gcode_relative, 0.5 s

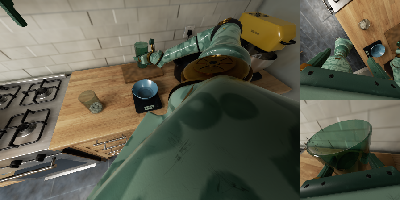R 466 -602 1070, 87 -35 -35, -37 -93 0, 83. L 405 -78 1396, 0 0 -100, 0 -100 0, 110. Camera 75 -64 1456, 30 -51 -81, -86 -51 0

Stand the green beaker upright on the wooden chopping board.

T1 G91 G1 X27.5 Y-25.7 Z-54.2 A0.3 B-0.1 C-7.5 S72.8
